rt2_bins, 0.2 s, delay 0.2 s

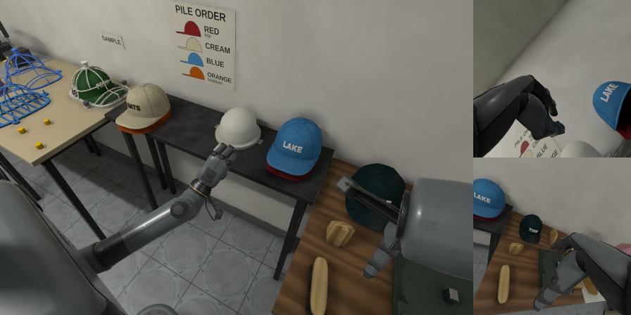R 455 -376 283, 0 1 -100, 97 -25 0, 96, tips 17 -13 122, 29 106 123, 6 107 125, -18 107 121. L 592 65 121, 97 21 -8, -14 30 -94, 9, tips 17 -12 124, 23 -36 107, 6 -39 105, -12 -37 102. Base. Camera 156 -299 656, 55 45 -70, 64 -77 1

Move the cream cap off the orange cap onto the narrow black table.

0 128 128 128 128 128 128 0 128 128 128 128 128 128 128 128 128 128 128 128 117 135 126 113 131 146 231 128 128 128 128 128 128 128 128 128 128 128 128 128 128 128
